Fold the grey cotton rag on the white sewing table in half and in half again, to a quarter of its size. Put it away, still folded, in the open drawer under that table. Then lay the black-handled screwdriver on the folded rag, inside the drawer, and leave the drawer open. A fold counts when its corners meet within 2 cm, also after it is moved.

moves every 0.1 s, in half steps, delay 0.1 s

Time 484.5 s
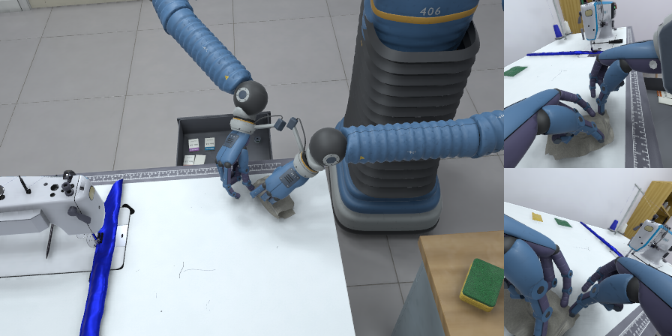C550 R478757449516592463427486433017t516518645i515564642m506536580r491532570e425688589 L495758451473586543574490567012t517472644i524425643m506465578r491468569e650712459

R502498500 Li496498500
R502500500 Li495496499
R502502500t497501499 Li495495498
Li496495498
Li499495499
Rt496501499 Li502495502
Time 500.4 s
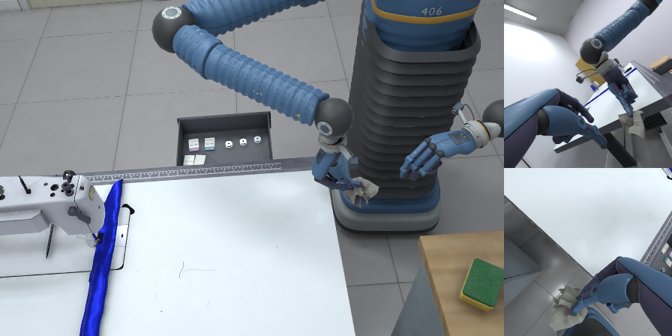C550 R545754445562578499422562498003t515521645i516539641m506539569r491536558e439686528 L579734438444581481573559535017t517481644i515433642m506466581r491468570e747702473

R449506501500498498500
R445502500e484496534
R443498498
R441496498500500500500
R443498500500500498500
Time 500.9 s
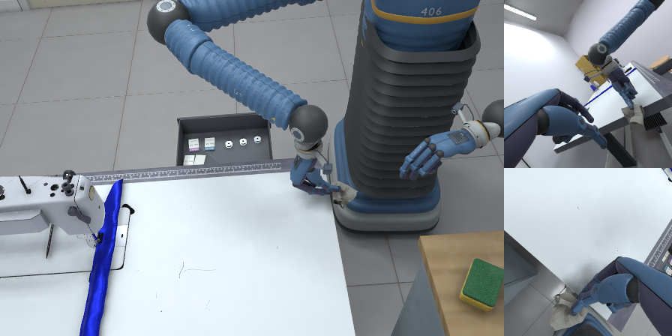C550 R531756445563578500422563497003t515521645i516539641m506539569r491536558e435686537 L578734438444581481573559535017t517481644i515433642m506466581r491468570e747703473

R441498500
R443498500
R451496499500500500500
R462496499
R480496500500500500500
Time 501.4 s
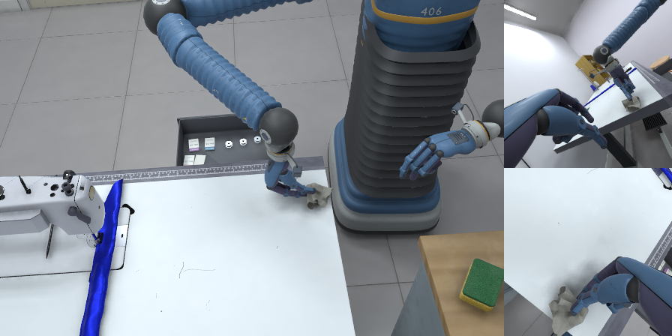C550 R516757444564577500423564497003t515521645i516539641m506539569r491536558e431687547 L578734438444581481573559535017t517481644i515433642m506466581r491468570e747703473

hold
R502496502
R502496502500500500500
L500498502
L486502498
L469510490498502502500
L448518483495504503500
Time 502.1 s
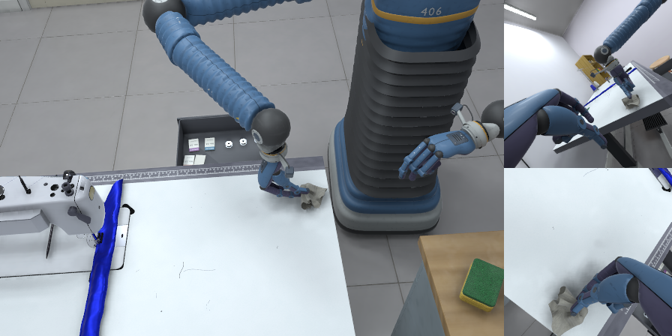C550 R513756444564577500423564497003t515521645i516539641m506539569r491536558e431687549 L577734437444581481573559535017t517481644i515433642m506466581r491468570e746703473

L434524480495506503500
L427528477495506505500
L425528476495506505500
R502496502 L425528476495504505500
L425526476495504505500
